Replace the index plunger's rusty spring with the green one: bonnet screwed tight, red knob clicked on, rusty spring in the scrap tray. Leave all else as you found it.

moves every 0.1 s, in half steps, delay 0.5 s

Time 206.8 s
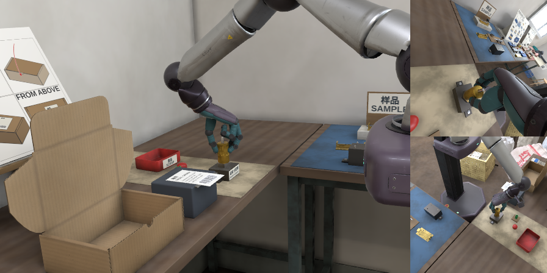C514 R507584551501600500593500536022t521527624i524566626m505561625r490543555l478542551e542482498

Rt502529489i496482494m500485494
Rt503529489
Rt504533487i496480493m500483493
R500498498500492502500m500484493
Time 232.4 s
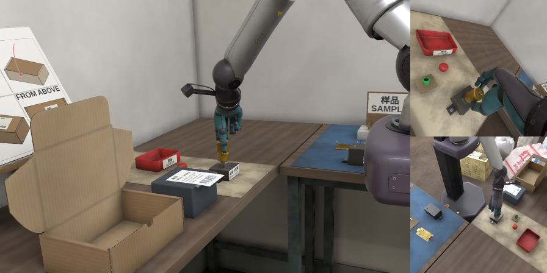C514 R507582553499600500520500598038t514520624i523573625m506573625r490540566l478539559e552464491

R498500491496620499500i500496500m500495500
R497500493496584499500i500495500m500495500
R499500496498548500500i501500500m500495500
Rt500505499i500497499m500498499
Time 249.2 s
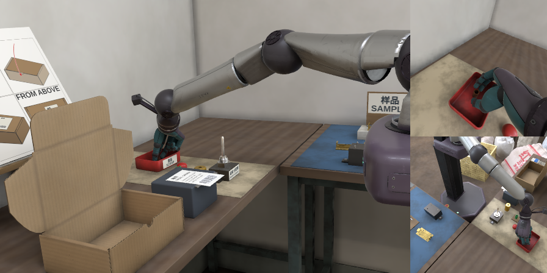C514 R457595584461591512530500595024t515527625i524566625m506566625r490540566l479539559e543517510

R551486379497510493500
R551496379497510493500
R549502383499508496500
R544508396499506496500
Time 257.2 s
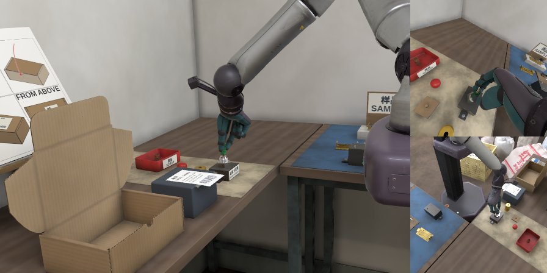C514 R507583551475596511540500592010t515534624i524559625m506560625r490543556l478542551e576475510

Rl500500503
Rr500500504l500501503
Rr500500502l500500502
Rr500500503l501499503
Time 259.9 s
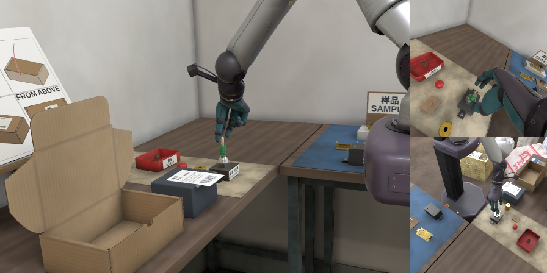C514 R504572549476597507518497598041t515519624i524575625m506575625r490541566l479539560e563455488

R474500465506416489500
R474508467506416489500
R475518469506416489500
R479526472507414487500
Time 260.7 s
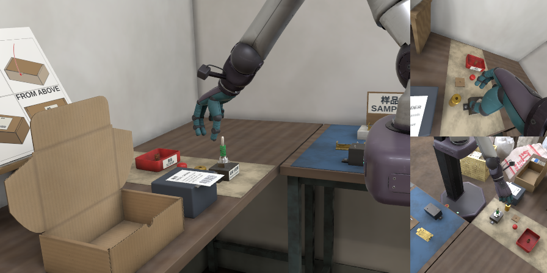C514 R495570538489599498434494575041t515519624i524575625m506575625r490541566l479539560e569454489

R497550493503466496500
R499540496
R500524498500494500500
R500512498
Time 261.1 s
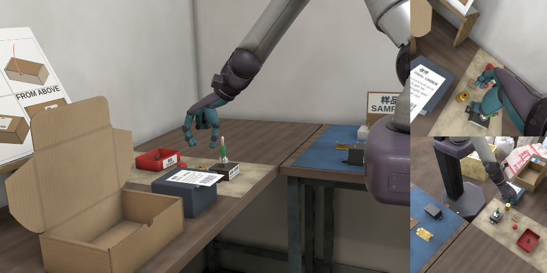C514 R492578533498600499405499531041t515519624i524575625m506575625r490541566l479539560e570460497

hold
hold
hold
R497510495t500501500m500499500
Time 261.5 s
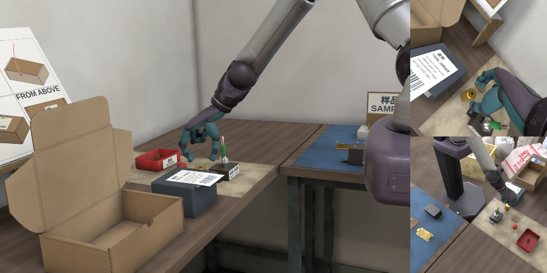C514 R492585533500600500401500516041t515519624i524575625m506575625r490541566l479539560e569467502

R495520493
R495532493
R497538495
R498536498
R500530498
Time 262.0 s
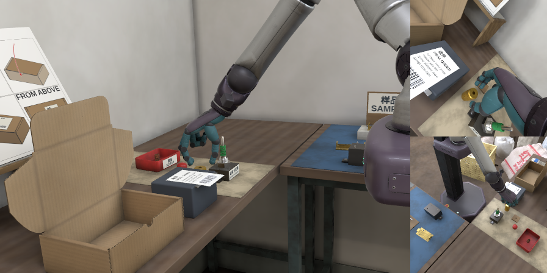C514 R492586533500600500401500516041t515519624i524575625m506575625r490541566l479539560e569467503

R500518500
hold
hold
R502500498t500505500i499496500m500495500
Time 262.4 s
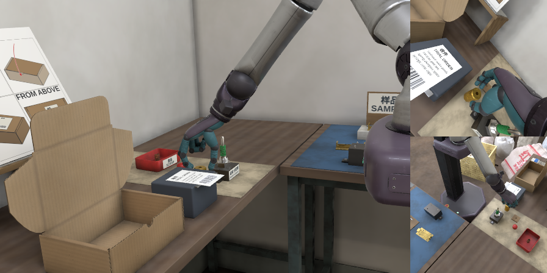C514 R491592532500600499401500516040t515520624i524575625m506574625r490541566l479539560e568472506

hold
Ri500496500m500495500
Rt500504500i500496500m500495500
Rt499504500i500496500m500498500
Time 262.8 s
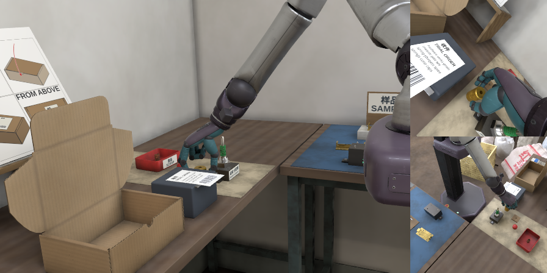C514 R491594532500600500401500516040t515520624i524575625m506574625r490541566l479539560e569474508

Rt499504500i500496500m500501500
Rt500499500i500496500
Rt500502499i500501500m500498499
Rt501512497i499496499m500492498r500500499l500500499
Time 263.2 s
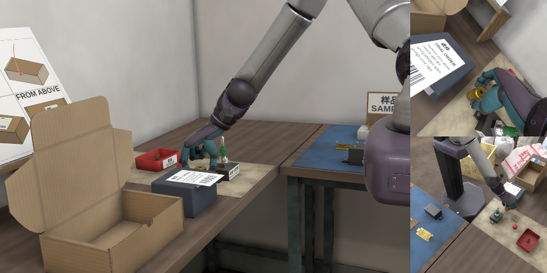C514 R491594532500600500401500516031t516524624i524570625m506569625r490541566l479539560e569474508

Rt502521494i499492498m500489497r500500497l500500497
Rt501517495i499492498m500492497l501500497
Rt501518495i499492498m500491497r500500497
Rt501519494i499491497m500490496r500500497l501501498
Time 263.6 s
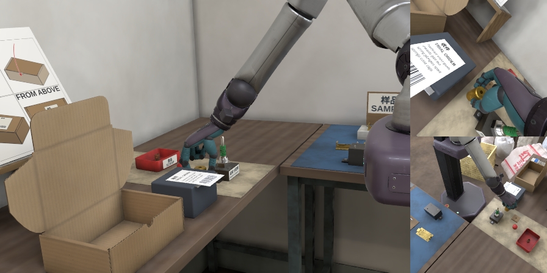C514 R491594532500600500401500516028t515526624i524568625m506569625r490541566l479539560e569474508

Rt501520494l500500498
Rr500500497l500500498
Rt502521494m500489497l500500498
Rt502522493r499500497l500501498
R500492498i498491498m499489496l500501498
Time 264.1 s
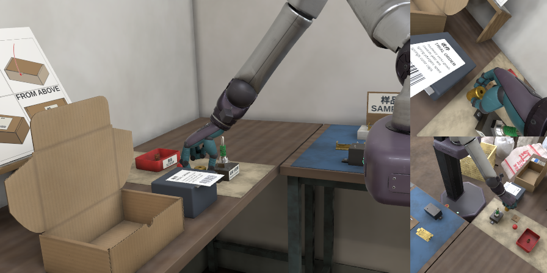C514 R491594532500600500401500516024t515528624i524566625m506568625r491541562l479540556e569474508

R500484498t502523492r500501498l500501498
R502464500500488500500i498490497m499488495r500501498
R505440505500464500500t502523492l500501499
R510420512500440500500t502525491i498488496m500487495r500501499
R513412515500422500500t502526490i498488496m500486494r500502499
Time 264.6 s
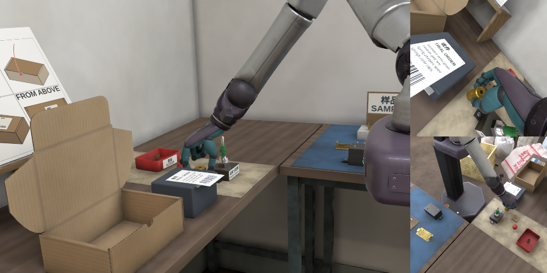C514 R491594532500600500401500516024t515528624i524566625m507568625r490540559l479540553e569474508

R517412517500412500500
R521416518500408500500
R524422523500406500500e491522515
R529428530500406500500
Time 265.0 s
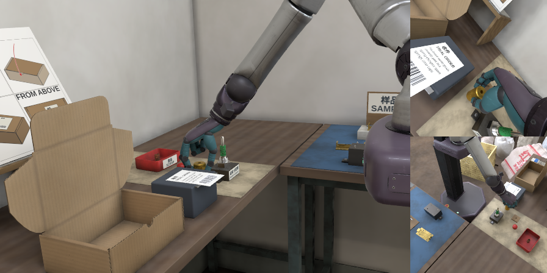C514 R491588532500600500400500505024t516528624i524566625m505568625r490541556l478541551e569470505

R535434539498404500500
R542440547498404500500
R549454554498408500500
R552472559500418498500
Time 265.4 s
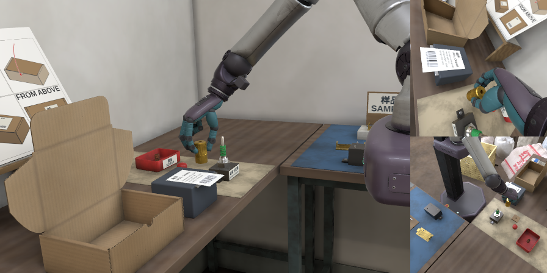C514 R493575535500600500409500458024t516529624i523566625m505568625r490543556l478542551e571470506

R547492552500436498500
R536508537500460498500
R522514523
Rt501526491
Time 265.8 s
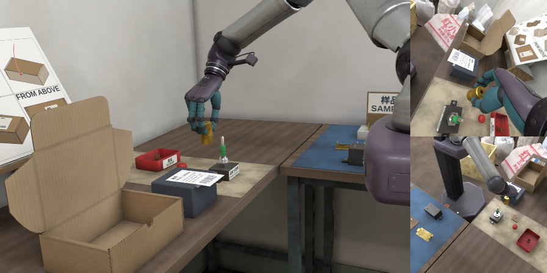C514 R499563543499600500449500414024t516529624i523566625m505568625r490543556l478542551e567478510

hold
R502500498
hold
hold
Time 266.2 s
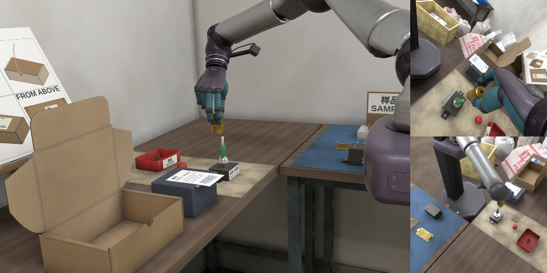C514 R505563550500600500474500404024t516529624i523566625m505568625r490543556l478542551e563488513

hold
R502512500
R504528501
R506546501
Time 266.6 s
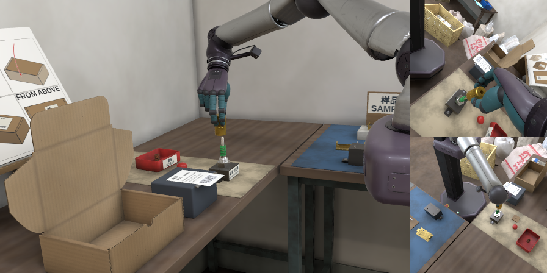C514 R506564551500600500475500403024t515528624i523566625m505568625r490543556l478542551e562489513

R504556499
R504558499
R502556498
R500546498
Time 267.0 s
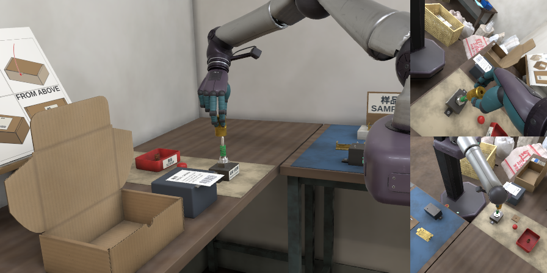C514 R506567552500600500475500403024t515528624i523566625m505568625r490543556l478542551e562490514

R501538496
R501530496
R501524496
hold
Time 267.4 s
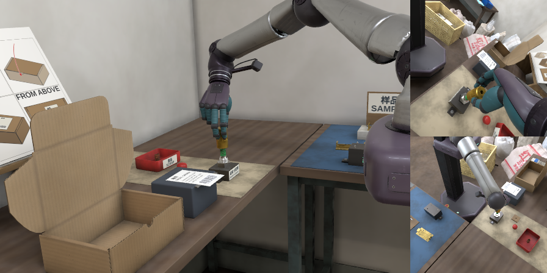C514 R507576552500600500475500403024t515528624i523566625m505568625r490543556l478542551e562495515

R500506498
hold
hold
R500498498
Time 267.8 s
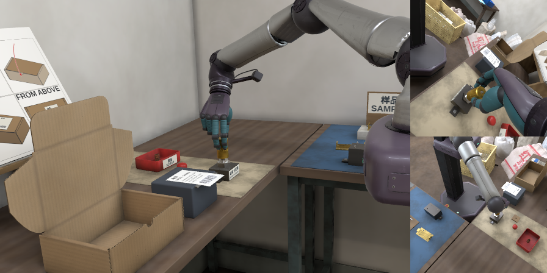C514 R507582552500600500475500403024t515528624i523566625m505568625r490543556l478542551e561498516

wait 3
R499498496500544500500t500526490m501487495
R497500495500588500500t500527490i499488496m501486495
R497500495500624502500t500528490
R496500497500638502500
R496500497500642502500t501528490
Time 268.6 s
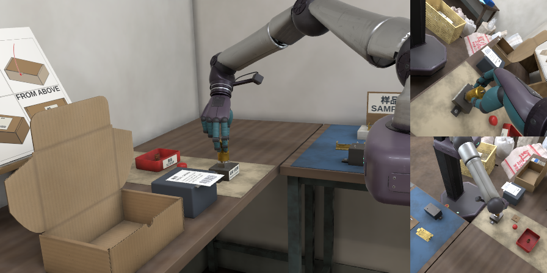C514 R507582552500600500475500403024t515528624i523566625m505568625r490543556l478542551e561498516

R496500497500644502500
R498500500500644500500
R498500500500644500500
R500500500502644500500
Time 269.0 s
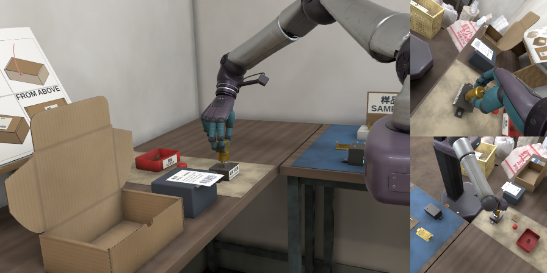C514 R507583552501600500434500424024t515528624i524565624m507568625r490543556l478542551e572486515

R500500500502640500500
R502500500502620500500t503529489i498491497m499487495
R502500500502598498500
R504502501502582498500t505529489
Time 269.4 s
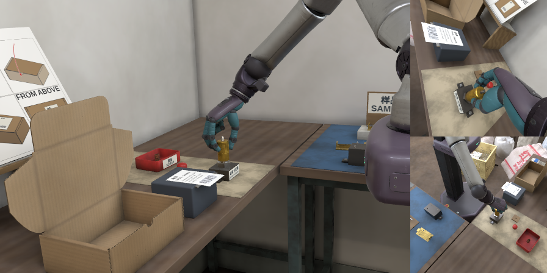C514 R506583551500600499400500495024t514527624i524564624m507567625r490543556l478542551e579471508

R504502501502574498500
R504502501502564498500
R504504501500556498500t505527490i498488497m499485494
R504504501500548498500e331554362
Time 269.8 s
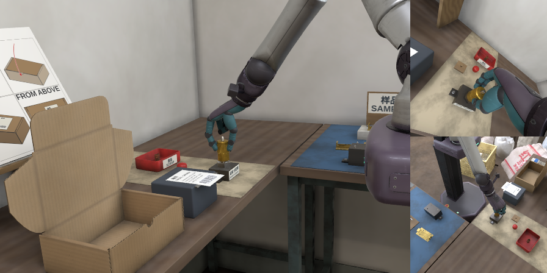C514 R506583551500600499423501564024t512527624i524564624m507568625r490543556l478542551e567461497

R504502501502544498500
R502500500502544498500
R502500500502544498500
R502502500500552498500
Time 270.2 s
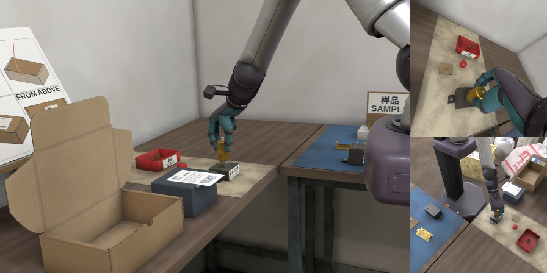C514 R506583551500600499454501589024t514529624i524566624m507569625r490543556l478542551e544461481

R502502500500564498500
R502500500500576498500
R502500500500586498500
R504500499501602496500
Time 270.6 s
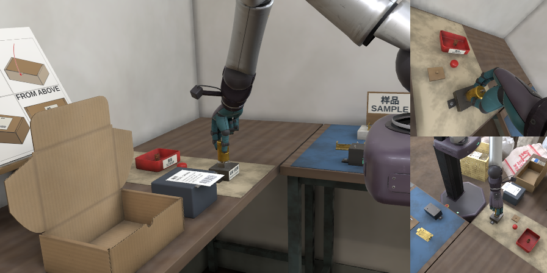C514 R506583551499600499479500598024t517529624i525566625m507568624r490543556l478542551e521473459

R504500499499616496500e478650500
R504500499499630496500
R505500497499638496500
R505500497499642496500
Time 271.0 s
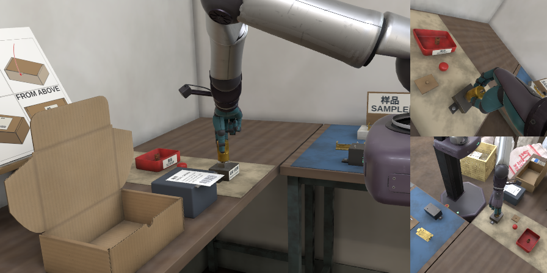C514 R506583551499600499515501599024t517528624i525566625m507568624r490543556l478542551e507498442

R507502495499636496500t500521493i498490497m499489496
R507500495499594496500t500507498i499497499m500496499
R505498495498538498500t500499500i500501500m500501500e512514545
R505498495498468500500t500498500i500504500m500504500
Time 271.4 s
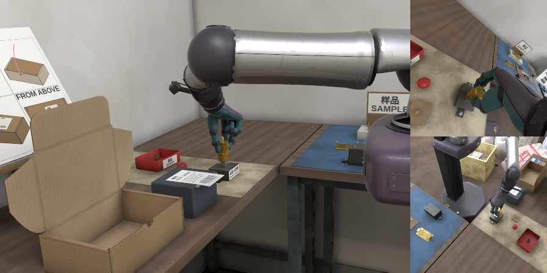C514 R506583552498600500578502563023t517529624i525566625m507568624r490543556l478542551e505518446

R503500494498412500500t500497500i500506500m500506500
R501500496498374500500t498495500i499506500r500498504l500499501
R501498496500360498500t498495500i499503501m500501501r500499504l501498505e483458383
R503496496502360498500t498497500r500498507l500499504
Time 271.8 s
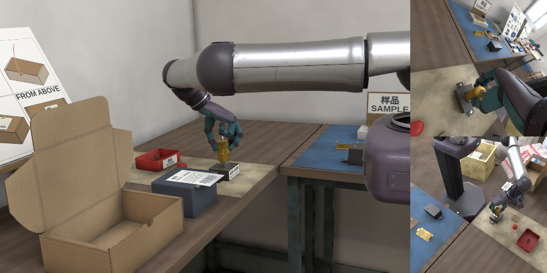C514 R506583552500600501600500510026t517526624i525566625m507568625r490543556l478542551e508520463

R503496496502368498500t499500500r500500504l500499503e505404442
R505496497502382498500r499500503l500500502
R504498499504398499500r500500502
R504500499504410499500r500500502l500500502
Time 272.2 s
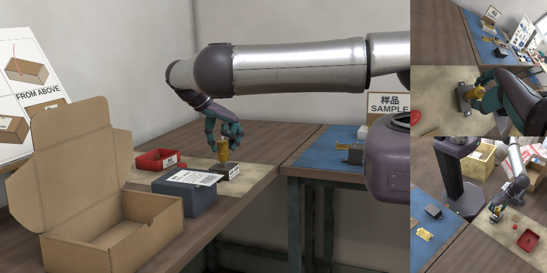C514 R506583552499600499585502553036t516522624i524572625m507574625r490542558l478541552e505517447

R502500498504418499500r500500502
R502498498502430498500r500500502l500500502e592352605
R500496498502444498500r500499501
R500496498502456500500r500499501l501500501
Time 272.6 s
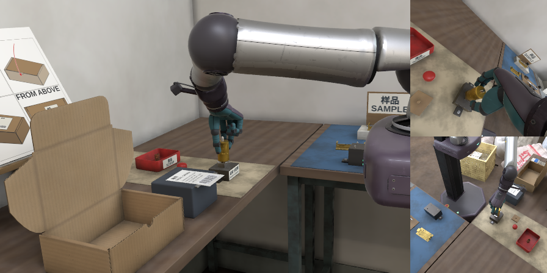C514 R506583551499600498529502596037t515521624i524572626m507572625r490541563l478540556e507499442

R500496498502460500500
R502496500500462500500l501499501
R502494500500462500500
R498492500500462500500
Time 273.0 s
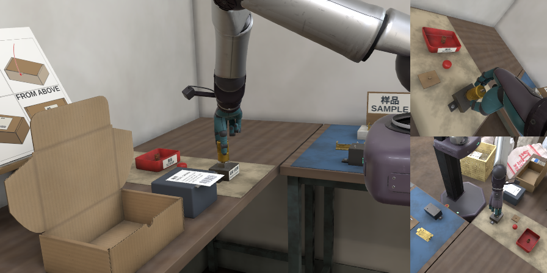C514 R506584551500600499485501599036t515521624i524572626m507572625r490541566l478540558e520475458

R498492500502460502500
R496492499502446502500
R498492502501428504500
R498492502500412502500
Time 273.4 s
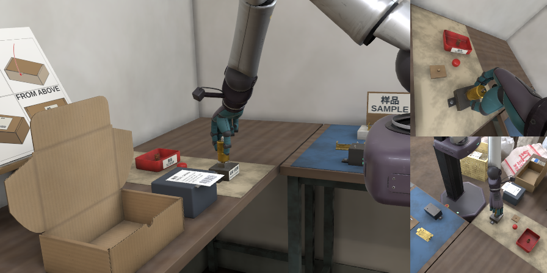C514 R507584551501600499463501593036t515521624i524572626m507572625r490540566l479539560e539462476

R498496500500394502500
R499498496500376502500
R503500496498364502500
R505500497498356502500
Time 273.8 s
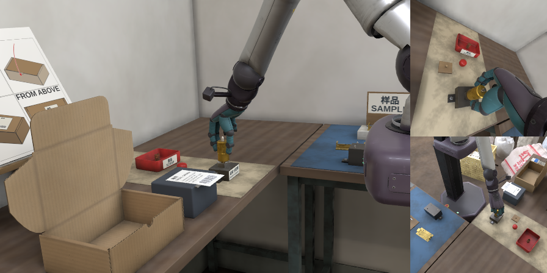C514 R506583551501600500441501581036t515521624i524572626m507572625r490540566l479539560e561460493

R507502497498354500500
R507502495498354500500
R507502495498354500500t499502500
R507502493498356498500t499501500i500494500m500495500
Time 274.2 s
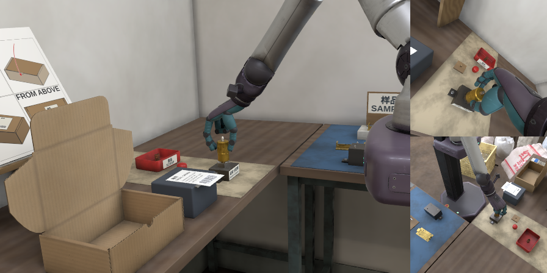C514 R505582552500600501403500524037t515520624i524572626m507572625r490540566l479539560e574466504

R507502493496368497500i500493500
R505502493496384497500t500499500i500493500m500494500
R503502493496420497500i500495500m500494500
R503502494t501507499i499495499m499497499r500500499l500500499
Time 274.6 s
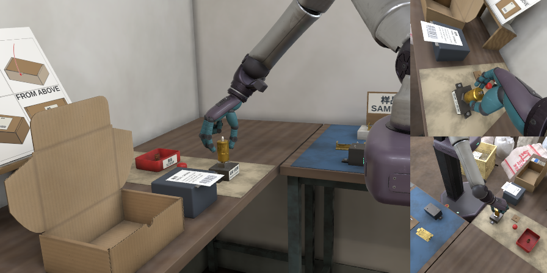C514 R505582552499600501411500454037t515520624i524572626m507572625r490540566l479539560e572481513

R503500494499482496500t502518496i499491497m499494497r500500497l500500498
R503500496t503527492i498487495m499491495l501500497
Rt503528491i498485495m500489495r500500497
Rt503529491i498484495m500488495r500500497l501501497
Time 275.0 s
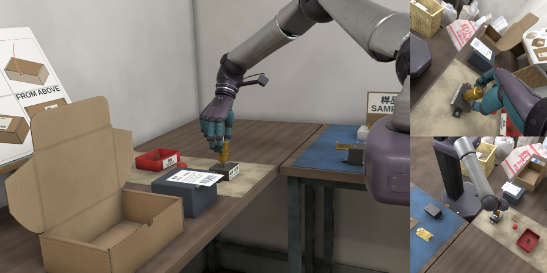C514 R506582552498600500463500407031t515521624i524567626m507567626r490540566l479539560e562496516

R501498496500520500500r500500497
R501500496500562500500r500500497l500500498
R501500496500602500500r500500497l500500498
R501500496500628500500
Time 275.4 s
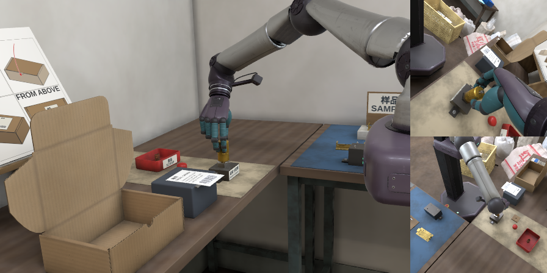C514 R506583551500600500475500403024t515525624i524565625m506564624r490540564l479539557e560498515

R501498496500640500500r500501497l500501498
R501500496500644500500
R501500496500644500500e538400452
R503500496500644500500t507528491i497486495m499489496r499501499l500501499
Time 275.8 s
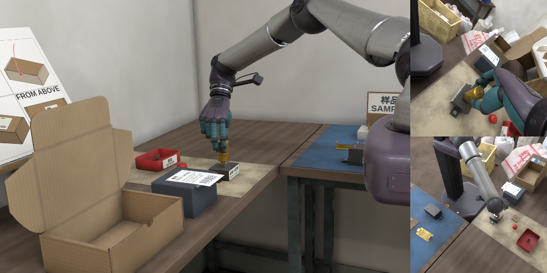C514 R506583552500600500451500413024t513525624i525564625m506564624r490540560l479539554e565492516

R503500496500644500500t507527491i497487495m499490496
R503500496500644500500t508526492i497488496r500501499l500501499
R503500494502636500500t507525493m500491497r500502499
R503500494502618500500
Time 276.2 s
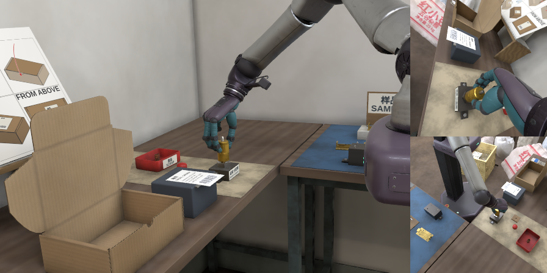C514 R506583552500600500404500473024t512525624i525563625m506563624r490541557l479540552e576476511

R503500493502600500500
R503502493500588498500e362482403
R501502492500572498500t507522493e351496393
R499500496502560500500m500491496e389502418
